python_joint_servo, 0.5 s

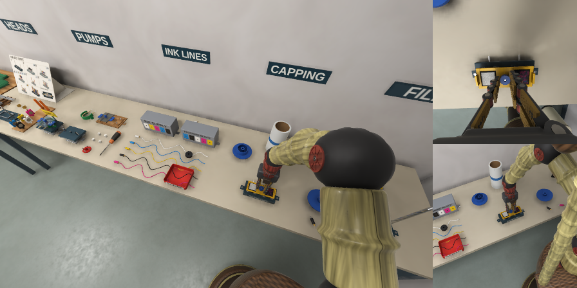R joints -26 21 32 98 0 30 -166, 503 236 72, 0 -1 -100, 22 -98 1, 23. Torso joints 249. Base. Camera 42 236 934, 53 32 -78, 52 -86 0
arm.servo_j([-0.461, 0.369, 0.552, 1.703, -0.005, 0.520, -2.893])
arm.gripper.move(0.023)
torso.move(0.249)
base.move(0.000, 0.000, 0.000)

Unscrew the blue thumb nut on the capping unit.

arm.servo_j([-0.462, 0.371, 0.550, 1.701, -0.007, 0.524, -2.883])
arm.gripper.move(0.035)
